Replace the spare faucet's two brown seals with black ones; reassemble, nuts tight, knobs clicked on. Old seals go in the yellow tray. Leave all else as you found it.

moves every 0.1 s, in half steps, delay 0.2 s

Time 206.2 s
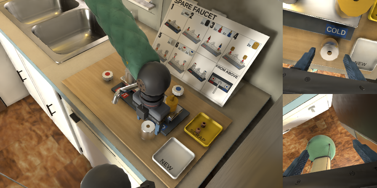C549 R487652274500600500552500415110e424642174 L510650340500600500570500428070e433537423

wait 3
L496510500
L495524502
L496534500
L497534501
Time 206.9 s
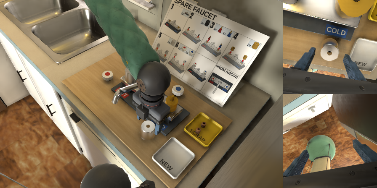C549 R487652274500600500552500415110e424642174 L510652341500600500570500428070e433539423

L497526501
L497514501
L497504501
hold
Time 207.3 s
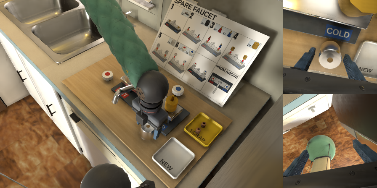C549 R487652274500600500552500415110e424642174 L510658341500600500570500428070e433543422

L497496501500500500470
hold
hold
hold
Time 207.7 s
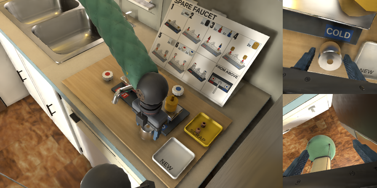C549 R487652274500600500552500415110e424642174 L510659341500600500570500428070e433543421

hold
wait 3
L496488500
L496474500
L497448501
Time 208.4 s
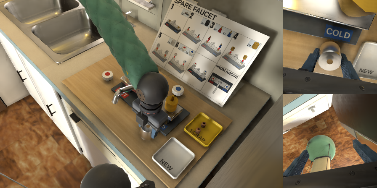C549 R487652274500600500552500415110e424642174 L510659341500600500570500428051e433543421

L497424501
L501410503
L509402510
L530400527e496448509
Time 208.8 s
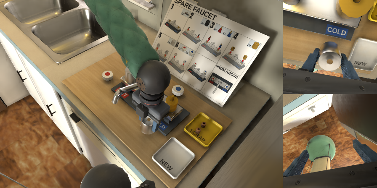C549 R487652274500600500552500415110e424642174 L510647341500600500570500428051e432537424

L550406546e498454506
L565422559e503468499
L568440562e505482493
Re507502509 L555470550e511500489
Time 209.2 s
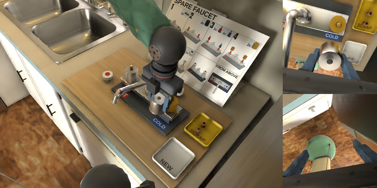C549 R487652274500600500552500415110e424642174 L518627348500600500570500428051e431526427

L536502534
L517532518
L504544506
L497546503501498498500
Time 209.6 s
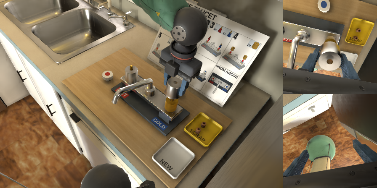C549 R487652274500600500552500415110e424642174 L530625358499600500570501428051e432525425

L497536501
L496524500
L496508500
hold
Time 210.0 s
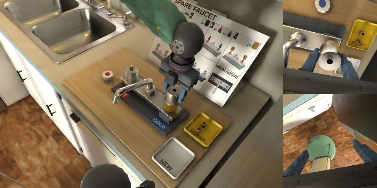C549 R487652274500600500552500415110e424642174 L530633358500600500570500429051e433529424

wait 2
L498504499
L498514499
L496524498
L496530500
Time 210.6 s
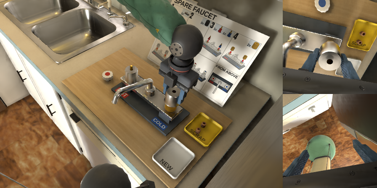C549 R487652274500600500552500415110e424642174 L530635358500600500570500429051e433531424

L496532500
L497526501
L497514501
L496506500
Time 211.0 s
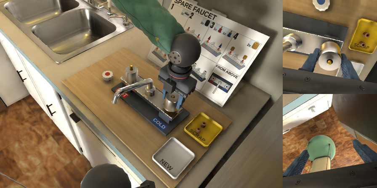C549 R487652274500600500552500415110e424642174 L530642358500600500570500429051e434536423

hold
hold
L497498501
hold
